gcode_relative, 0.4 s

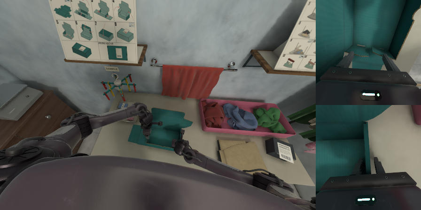R 384 -113 23, 47 -9 -88, 0 -99 11, 34. L 396 131 84, 2 0 -100, -100 -7 -2, 88. Base. Head 10 55. Camera 118 12 850, 57 10 -82, 17 -99 0

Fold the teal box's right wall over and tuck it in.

T1 G91 G1 X-1.0 Y7.1 Z14.5 A7.0 B3.6 C-0.2 S6.6
T2 G91 G1 X-6.8 Y16.0 Z25.1 A-0.2 B0.2 C6.1 S50.0
